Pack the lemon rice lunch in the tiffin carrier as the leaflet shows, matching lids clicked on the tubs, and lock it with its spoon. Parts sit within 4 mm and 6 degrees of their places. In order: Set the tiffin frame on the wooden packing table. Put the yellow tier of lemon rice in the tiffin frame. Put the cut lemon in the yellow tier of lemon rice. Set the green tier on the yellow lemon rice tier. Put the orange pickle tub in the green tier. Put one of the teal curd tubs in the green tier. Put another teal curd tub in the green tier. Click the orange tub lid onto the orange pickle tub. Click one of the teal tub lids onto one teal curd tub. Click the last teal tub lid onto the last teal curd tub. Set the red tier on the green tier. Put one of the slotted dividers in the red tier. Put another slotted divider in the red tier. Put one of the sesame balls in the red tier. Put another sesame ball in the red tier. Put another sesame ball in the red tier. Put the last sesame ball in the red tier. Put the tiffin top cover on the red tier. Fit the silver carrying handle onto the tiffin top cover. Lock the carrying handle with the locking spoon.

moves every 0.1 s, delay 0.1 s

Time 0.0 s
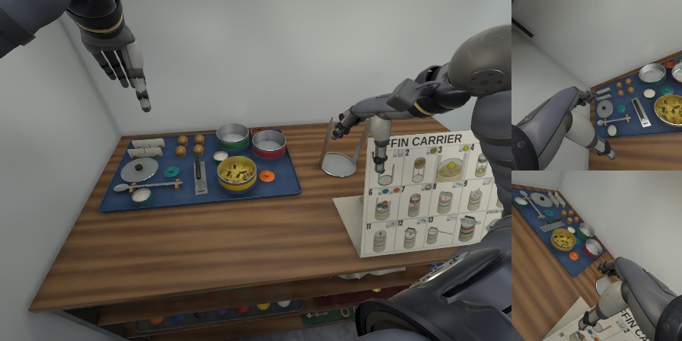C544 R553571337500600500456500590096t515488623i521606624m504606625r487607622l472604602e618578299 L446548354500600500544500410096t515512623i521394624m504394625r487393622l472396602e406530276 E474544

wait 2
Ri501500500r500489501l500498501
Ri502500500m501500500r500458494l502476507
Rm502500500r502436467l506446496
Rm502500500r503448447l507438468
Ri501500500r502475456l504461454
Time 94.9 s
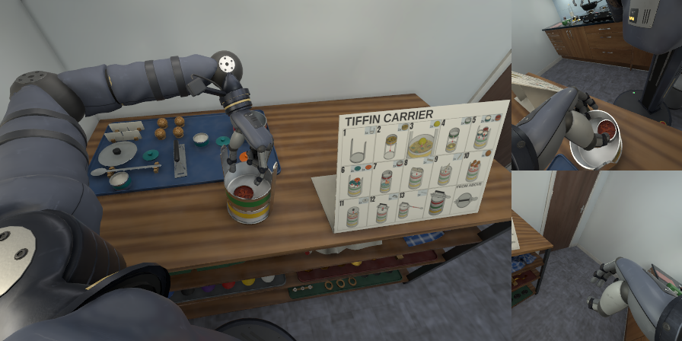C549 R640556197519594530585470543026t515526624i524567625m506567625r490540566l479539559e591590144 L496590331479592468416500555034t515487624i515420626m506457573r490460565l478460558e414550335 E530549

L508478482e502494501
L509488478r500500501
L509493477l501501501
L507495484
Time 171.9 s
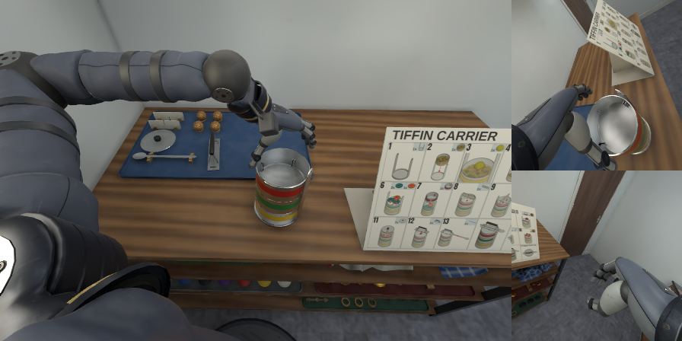C549 R640556197519594530585470543026t515526624i524567625m506567625r490540566l479539559e591589144 L517588338501600499410501457096t515527614i521379614m504379616r488379612l472384593e413544334 E530549

Lt500494504i502507505m501505503r499520505l500506505
Lt501490507i502513508m502510506r500562495l503540513
Lt500488507i502513508m502513508r502575468l506570496
Lt500490505i501510505m501511506r503556451l507568464
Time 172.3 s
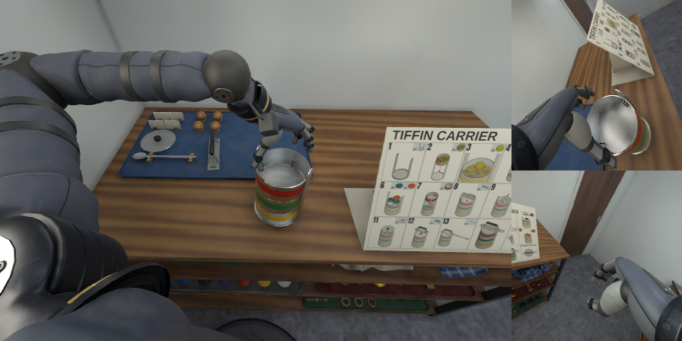C549 R640556197519594530585470543026t515526624i524567625m506567625r490540566l479539559e591589144 L517588338501600499410501457096t516518620i523390622m506387622r488437608l474424607e413544334 E530549

Li501504502r502523459l504537456
Lr501504481l502508469
Ll500500492
Lr500500498l501500498
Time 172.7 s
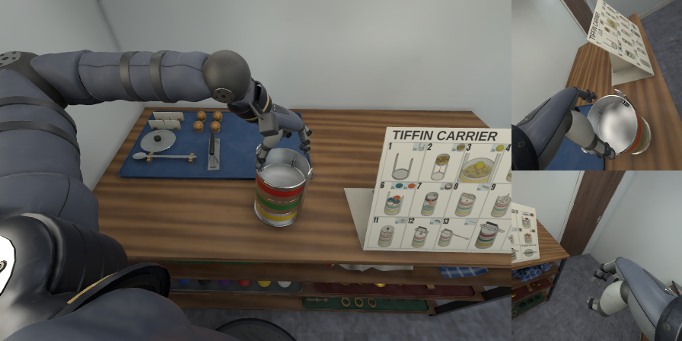C549 R640556197519594530585470543026t515526624i524567625m506567625r490540566l479539559e591589144 L517588338501600499410501457096t515512623i524394624m506394625r490460568l479461562e413544334 E530549

Ll500500498
Lr500500499
Ll500500498
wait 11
L499493502t500490501i500509501m500506500
L498485506500499500500t500483501i500516501m500513500
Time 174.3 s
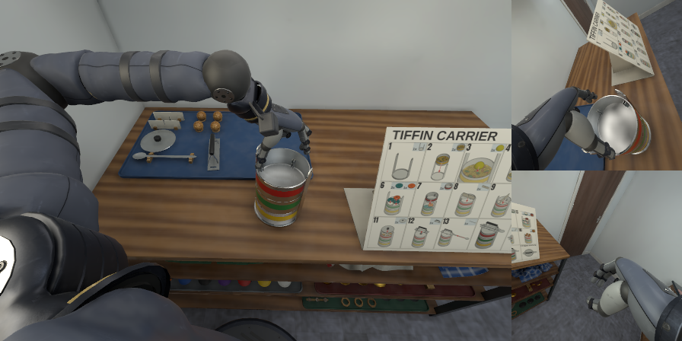C549 R640556197519594530585470543026t515526624i524567625m506567625r490540566l479539559e591589144 L517588338501600499410501457096t515512623i524394624m506394625r490460566l479461560e413544334 E530549

L495480518500496500500t500484501m500513500
L490481531500493500500t500486500i500512500m500513500
L482489542500490500500t500486500i500513500m500513500
L476498548500489500500t500486500i500513500m500512500
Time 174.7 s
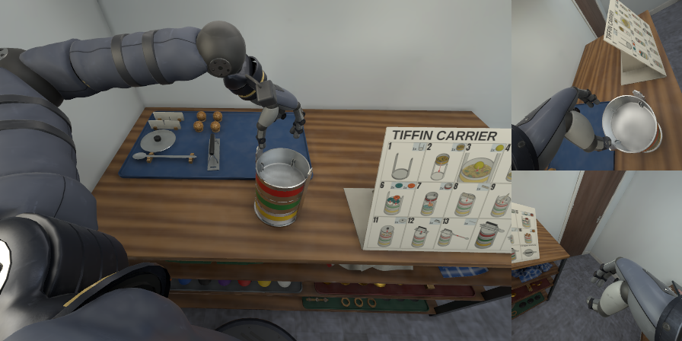C549 R640556197518594530585470543026t515526624i524567625m506567625r490540566l479539559e591589144 L513580348502600499413501451066t515493624i524412625m506410625r490460566l479461560e412542333 E530549

L472505548500488500500t500487500i500512500m500512500
L469510545501487500500t500490500i500512500m500512500
L466513542501487500500t500491500i500512500m500511500
L464515540500487501500t500492500i500510500m500511500e485504489
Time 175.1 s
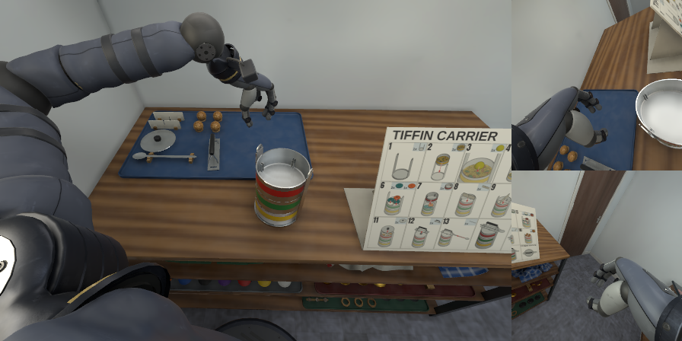C549 R640556197519594530585470543026t515526624i524567625m506567625r490540566l479539559e591589143 L501583368502600499424501436036t515478624i524428625m506426625r490460566l479461560e406546329 E530549

L462516538500487501500t500496500i500505500m500509500
L461517535501488500500t500497500i500503500m500504500
L459519532501488500500t500501500i500501500m500499500
L457519531501487500500t500496499i499503499m500501499r500500499l500500499
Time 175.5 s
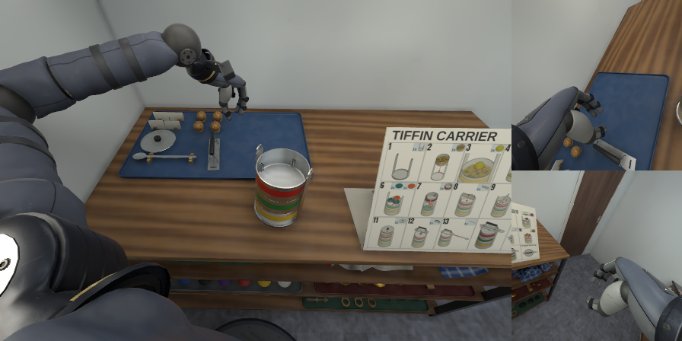C549 R640556197518594530585470543026t515526624i524567625m506567625r490540566l479539559e591590144 L485590384502600500437501423021t515472624i524436625m506435625r490460566l479461560e400548325 E530549

L456519529500487500500t500498500i500501500m500502500r500500499l501500500
L456519527500488501500t500496500i500502500m500502500l500500499
L455519526500488501500t500492498i500504499m500503499r500499498l500500498
L454519525500488501500t499500500i500499500m500501500r500500501l500500501
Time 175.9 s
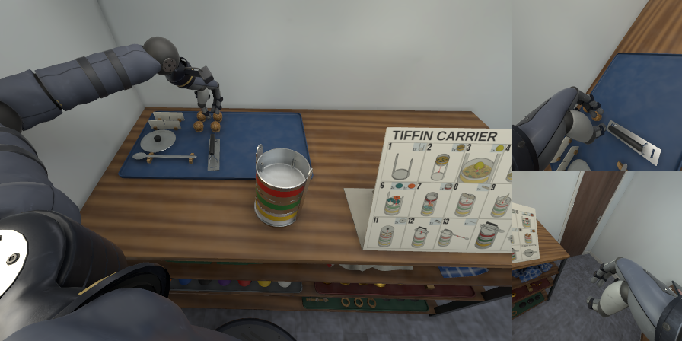C549 R640556197519594530585470543026t515526624i524567625m506567625r490540566l479539559e591590144 L466598396501600500452500412017t515469624i524438625m506436625r490460565l479461559e395551320 E530549

L453519524501487500500r500500501l500500501
L453519522501487500500t500504501
L452518522500488500500
L452518522500488501500
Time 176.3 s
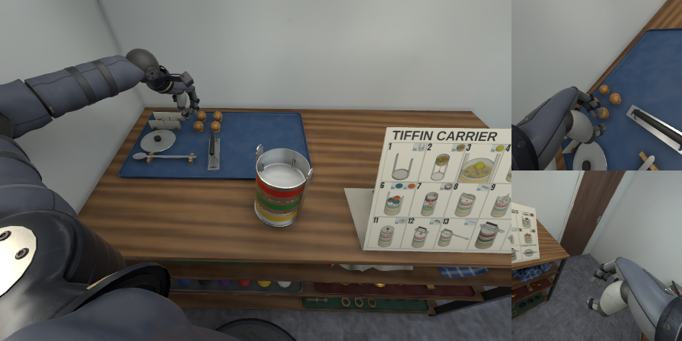C549 R640556197519594530585470543026t515526624i524567625m506567625r490540566l479539559e591590144 L445607406501600500470500405017t515469624i524437625m506437625r490460566l478461560e392553317 E530549

L452517523500488501500
L453517523500488501500e503500505
L457515523501488500500e505500507
L462512521501489500500e507501509
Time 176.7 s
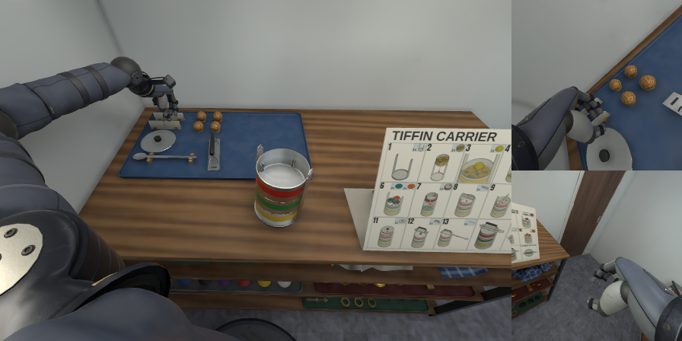C549 R640556197519594530585470543026t515526624i524567625m506567625r490540566l479539559e591590144 L425615416500600499487500401017t515469624i524437625m506437625r490460566l478461560e393554317 E530549

L471508517500492501500e509502510
L481505513500495501500e508501509
L491503507
L497501502501499500500
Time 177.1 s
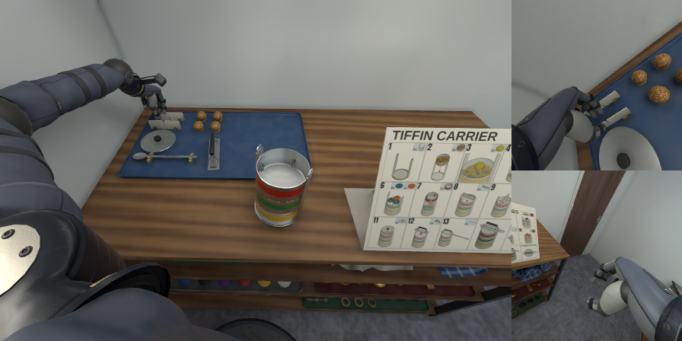C549 R640556197519594530585470543026t515526624i524567625m506567625r490540566l479539559e591589143 L414617423500600500497500400017t515469624i524437625m506437625r490460566l478461560e396554321 E530549

hold
hold
hold
L500506500
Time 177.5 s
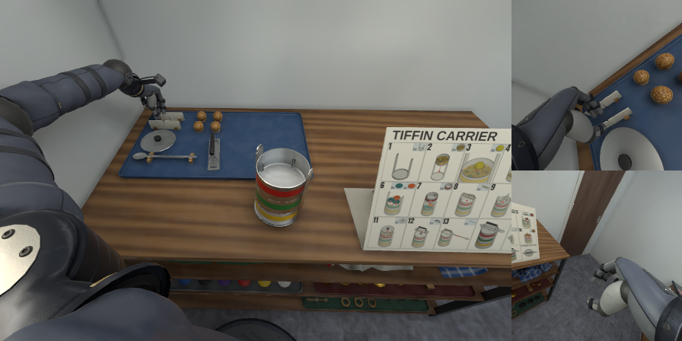C549 R640556197519594530585470543026t515526624i524567625m506567625r490540566l479539559e591590144 L413617423500600500498500400017t515469624i524437625m506437625r490460566l478461560e397554321 E530549

L500512500
L500516500
L501516501
L501513500
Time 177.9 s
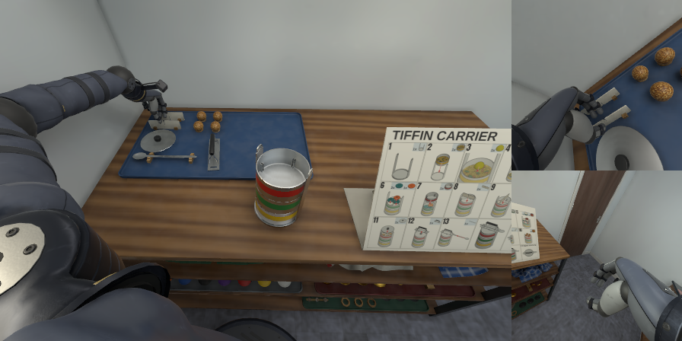C549 R640556197519594530585470543026t515526624i524567625m506567625r490540566l479539559e591590144 L413623423500600500498500400017t515469624i524437625m506437625r490460566l478461560e397555322 E530549

L500509500
L499505500
hold
hold
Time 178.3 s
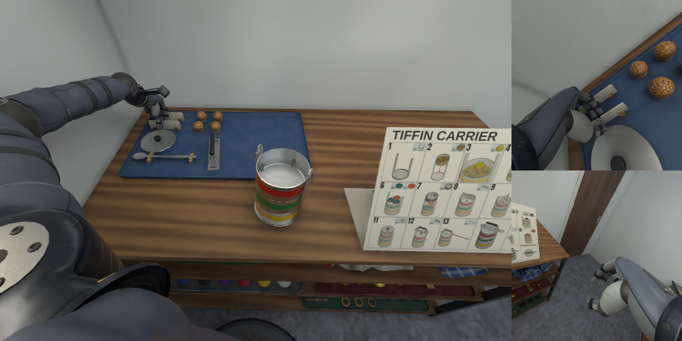C549 R640556197519594530585470543026t515526624i524567625m506567625r490540566l479539559e591590144 L413626423500600500498500400017t515469624i524437625m506437625r490460566l478461560e398557323 E530549

Lt500497500i500504500m500503500
Lt500496500m500504500
Lt500496500i500505500
Lt500496500i500505500m500504500
Lt500497500i500505500m500504500
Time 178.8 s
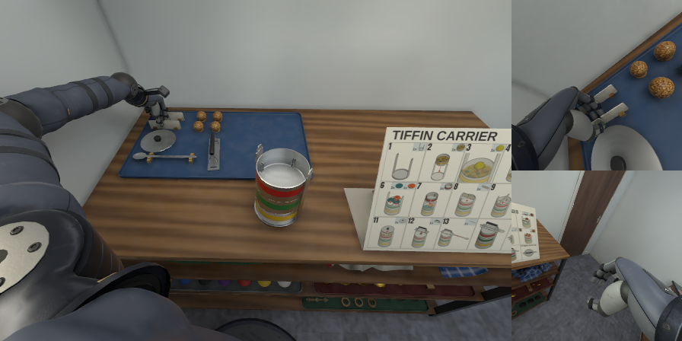C549 R640556197519594530585470543026t515526624i524567625m506567625r490540566l479539559e591590144 L413626423500600500498500400010t515466624i524441625m506440625r490460566l478461560e398557323 E530549

Lt500497500i500505500m500504500
Lt500497500i500505500m500504500
Lt500496500i500505500m500504500
Lm501504500
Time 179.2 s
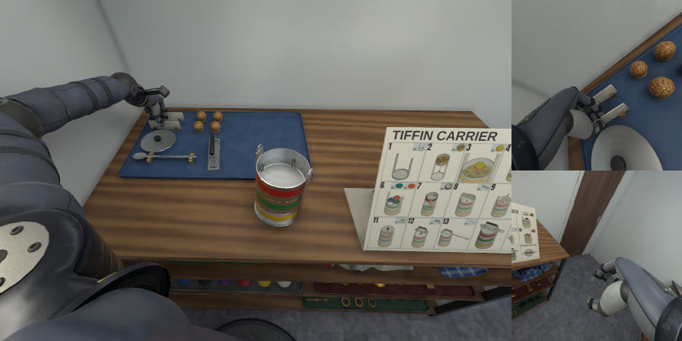C549 R640556197519594530585470543026t515526624i524567625m506567625r490540566l479539559e591590144 L413626423500600500498500400001t515462624i524447626m506446625r490460566l478461560e398556323 E530549

Lt500494498i499504498m500502499
Lt502479491i497511495m499508495r500500498l501500498
Lt504466481i495518491m498514491r500500497
Lt505463478i494520490m499516490l501499497
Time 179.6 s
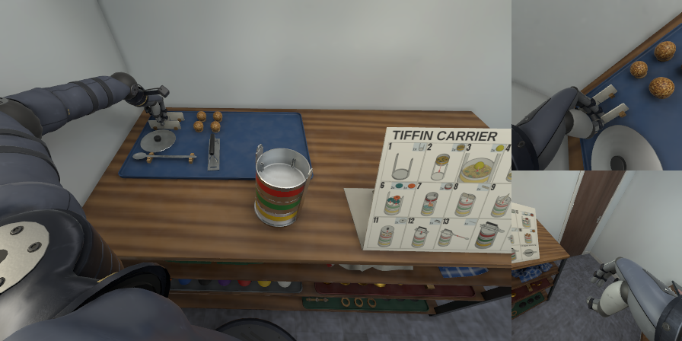C549 R640556197519594530585470543026t515526624i524567625m506567625r490540566l479539559e591589144 L413626423500600500498500400000t515460624i524448625m506448624r490460565l479461559e398556323 E530549

Li494521489m498517490r500500497
Li495522489r500500497l501500497
Ll500500498
Lr500500497l500500498
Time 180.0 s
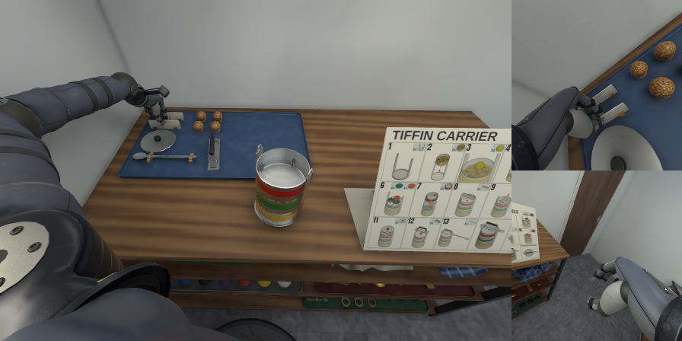C549 R640556197519594530585470543026t515526624i524567625m506567625r490540566l479539559e591589143 L413626423500600501498501400000t515458623i524448626m507448624r490460561l479460556e398556323 E530549

L501496499l500500498
L501492499
L500487500r500499497l500499498
L500485500
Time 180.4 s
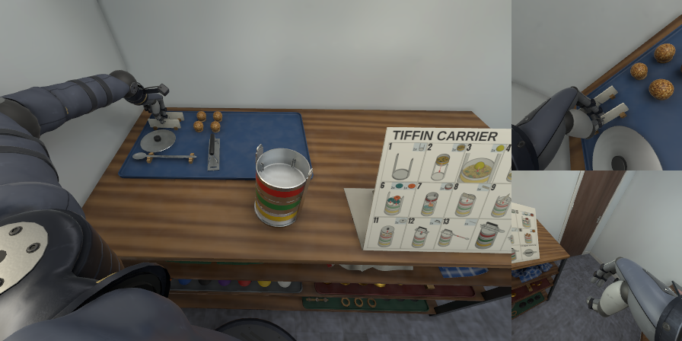C549 R640556197519594530585470543026t515526624i524567625m506567625r490540566l479539559e591589143 L413624423500600501498501400000t515459623i524448626m507448624r490460559l479460553e398556322 E530549

L500490499499500500500
Li494521489r500499499l500499499
hold
hold
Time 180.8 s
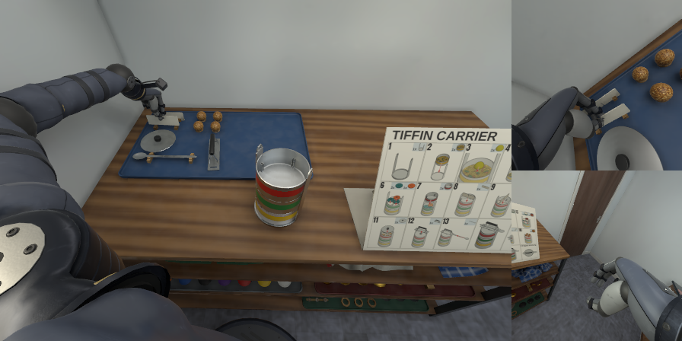C549 R640556197519594530585470543026t515526624i524567625m506567625r490540566l479539559e591589144 L413621423500600500498500400000t515458623i523448626m507448624r490458557l478459552e397555322 E530549

L505497496500501500500t506465480r499499499
L512494491501502500500
L522489485501503500500
L531485480501504500500
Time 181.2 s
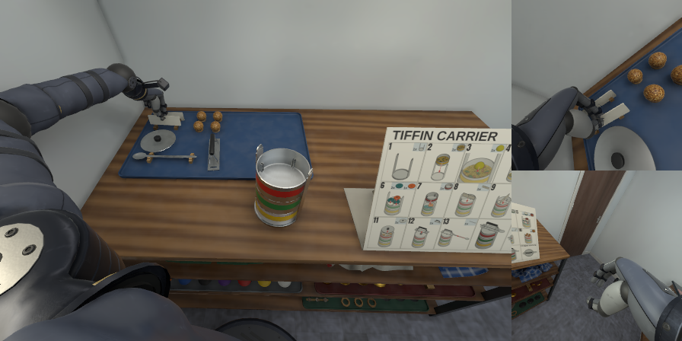C549 R640556197519594530585470543026t515526624i524567625m506567625r490540566l479539559e591589143 L417619420500600501496501400000t515458623i523448626m507448624r490458556l478458551e396555321 E530549

L539481478501505500500
L542478477501506500500
L544476478500506499500
L544475479500506499500
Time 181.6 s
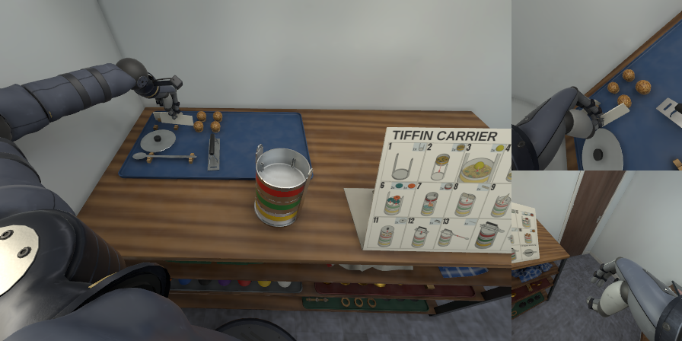C549 R640556197519594530585470543026t515526624i524567625m506567625r490540566l479539559e591589144 L434611411500600503488503401000t515458623i523448626m507448624r490458556l478458551e392554316 E530549

L544475479501505500500
L544475479501505500500
Re500499500 L543475479501506499500e505493506
L543475478500506499500
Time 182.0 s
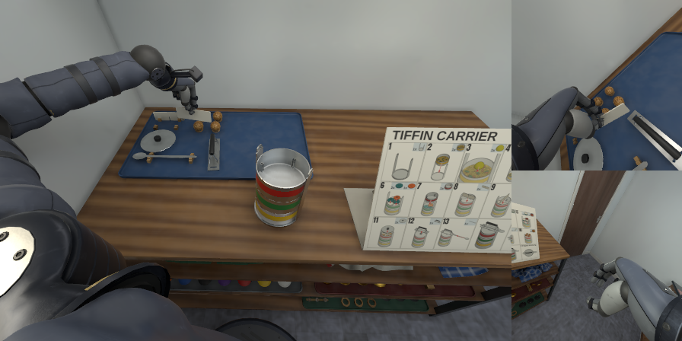C549 R640556197519594530585470543026t515526624i524567625m506567625r490540566l479539559e591589144 L452600402501600504481504402000t515458623i523448626m507448624r490458556l478458551e392553316 E530549

L542473477500506499500
L541474476500506500500
L541474475501506500500
L540474474501506499500
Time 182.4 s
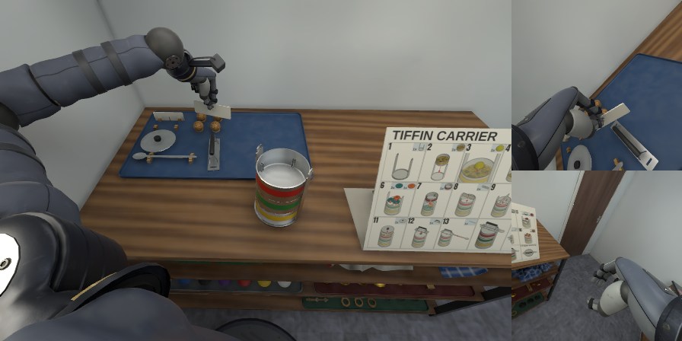C549 R640556197519594530585470543026t515526624i524567625m506567625r490540566l479539559e591589143 L470589392502600505472505404000t515458623i523448626m507448624r490458556l478458551e395550320 E530549

L539474472501506499500
L539474471501506499500
L538475469500506499500e515487512
L536476467500506499500e518484512
